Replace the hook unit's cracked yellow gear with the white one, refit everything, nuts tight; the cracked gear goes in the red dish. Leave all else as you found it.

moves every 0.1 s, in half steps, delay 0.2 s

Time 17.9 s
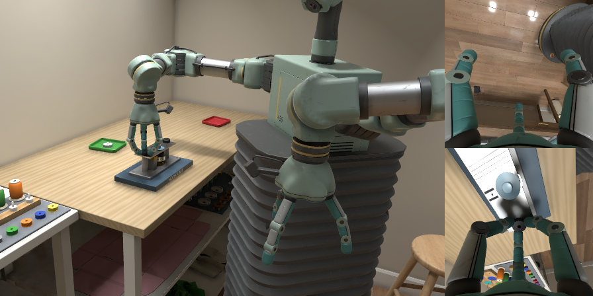C520 R448613536500600500533500406019t500483646i515510646m485508646e465556605 L538596398500600500471500596142t500582647i571459647m429459647e606524384

R502496502500356500500
R502496502500354500500
R502496502500356500500t500510495
R502496502500354500500
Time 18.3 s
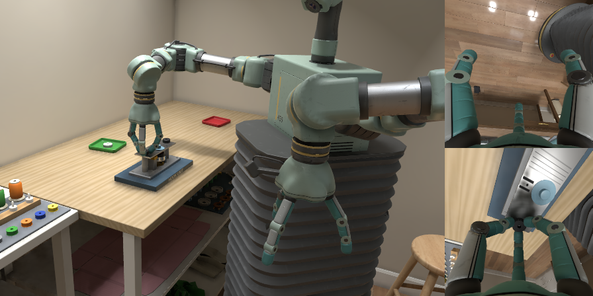C520 R448613536500600500592500462018t500483646i515509646m485508646e465551604 L538596398500600500471500596142t500582647i571459647m429459647e606524384

R502496502500356500500
R499496504500354500500
R499496504500354500500
R499494504500354500500
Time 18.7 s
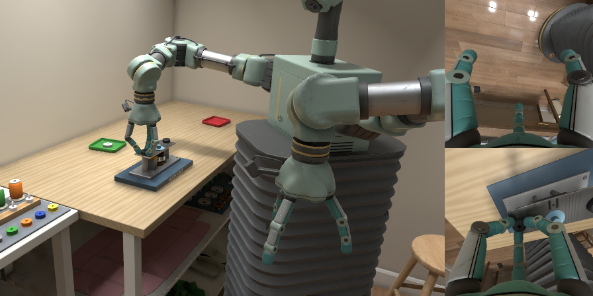C520 R448613536500600500590500543018t500483646i515509646m485508646e465547604 L538596398500600500471500596142t500582647i571459647m429459647e606524384

R500496502500356500500m516494492
R500496502500356500500
R500496502500356500500
R500494502498354500500
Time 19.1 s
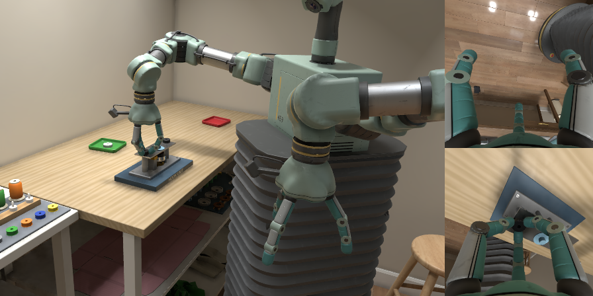C520 R449613536500600501529499596018t500483646i515509646m485507646e465543603 L538596398500600500471500596142t500582647i571459647m429459647e606524384

R500496502498354500500
R500494502498354500500
R500496502500354502500
R500494500500354502500
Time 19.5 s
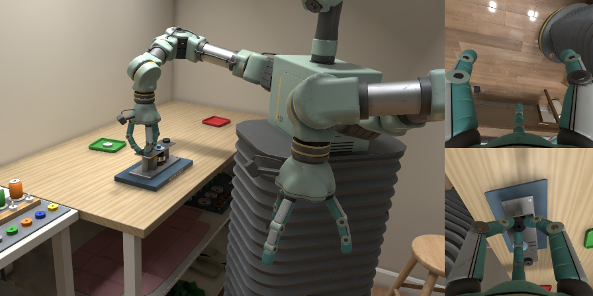C520 R449613536501600500448500585018t500483646i515509646m485508646e466540603 L538596398500600500471500596142t500582647i571459647m429459647e606524384

R500496500500354500500
R500496500500362500500t500511495m515495492
R500496500500398500500
R502494500500440500500t500509496i490492494m512497494
